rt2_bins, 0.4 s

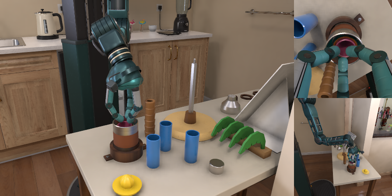R 361 -274 902, 0 0 -100, -100 9 0, 13, tips 0 -15 153, 13 7 152, -13 8 153. Base. Camera 795 -721 1202, -58 73 -37, 78 63 0

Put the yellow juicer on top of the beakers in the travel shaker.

0 128 128 128 128 128 128 183 128 115 128 139 134 128 117 135 128 128 128 128
